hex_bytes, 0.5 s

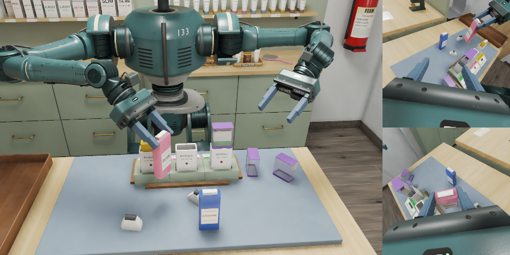R -74 419 636, 68 62 -40, -50 -1 -87, 50. L 222 403 736, -63 53 -57, -67 0 74, 80. Base. Camera 640, 0 52 85, 100 0 0

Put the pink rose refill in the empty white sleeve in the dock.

95769D6FD48D80EAA192D800800800800800800461800800800
